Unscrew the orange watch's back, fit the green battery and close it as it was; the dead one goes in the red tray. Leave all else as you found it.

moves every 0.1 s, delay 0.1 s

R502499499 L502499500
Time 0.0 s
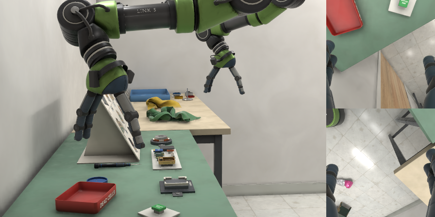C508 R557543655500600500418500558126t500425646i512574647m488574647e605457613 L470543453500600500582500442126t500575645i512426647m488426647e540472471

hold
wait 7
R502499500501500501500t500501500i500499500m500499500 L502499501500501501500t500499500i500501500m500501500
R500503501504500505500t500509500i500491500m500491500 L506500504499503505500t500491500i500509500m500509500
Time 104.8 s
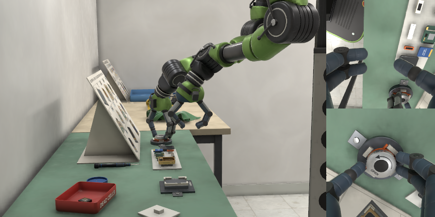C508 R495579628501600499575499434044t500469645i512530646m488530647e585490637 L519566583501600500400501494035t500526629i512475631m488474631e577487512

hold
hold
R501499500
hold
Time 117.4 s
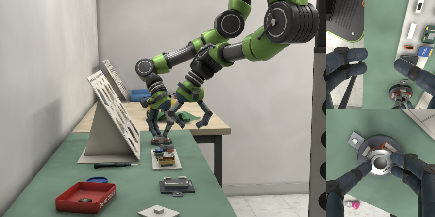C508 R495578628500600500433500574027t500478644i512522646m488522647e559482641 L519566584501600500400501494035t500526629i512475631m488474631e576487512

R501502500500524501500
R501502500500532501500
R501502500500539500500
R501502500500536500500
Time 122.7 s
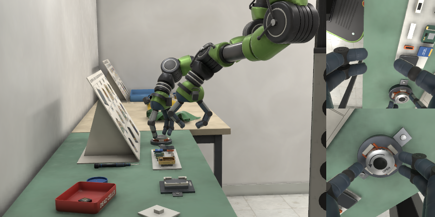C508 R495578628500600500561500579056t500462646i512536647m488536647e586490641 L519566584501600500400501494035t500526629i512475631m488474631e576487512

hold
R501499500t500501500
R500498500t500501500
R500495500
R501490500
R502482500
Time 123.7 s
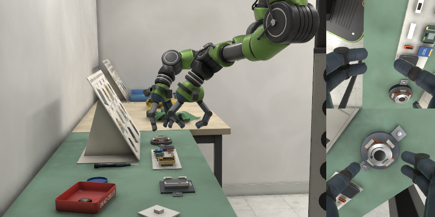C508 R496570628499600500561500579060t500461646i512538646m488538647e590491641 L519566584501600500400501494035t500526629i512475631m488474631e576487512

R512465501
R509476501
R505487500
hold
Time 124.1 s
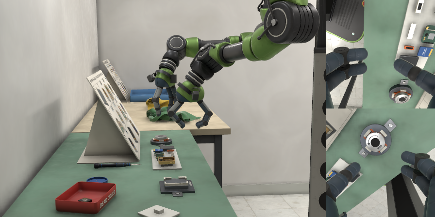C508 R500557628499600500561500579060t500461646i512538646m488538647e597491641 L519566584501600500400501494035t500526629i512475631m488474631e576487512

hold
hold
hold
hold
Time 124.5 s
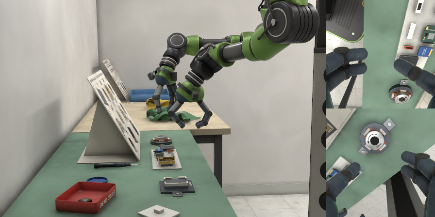C508 R500556628500600500561500579060t500461646i512538646m488538647e597491641 L519566584501600500400501494035t500526629i512475631m488474631e576487512

hold
hold
hold
hold
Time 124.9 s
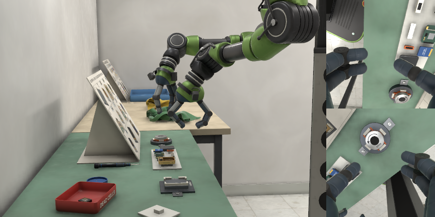C508 R500556628500600500561500579060t500461646i512538646m488538647e597491641 L519566584501600500400501494035t500526629i512475631m488474631e576487512

hold
hold
hold
hold
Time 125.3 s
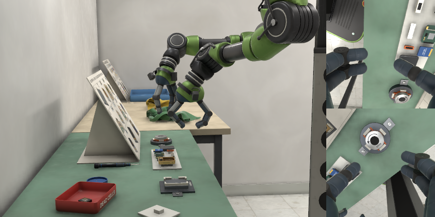C508 R500556628500600500561500579060t500461646i512538646m488538647e597491641 L519566584501600500400501494035t500526629i512475631m488474631e576487512

done
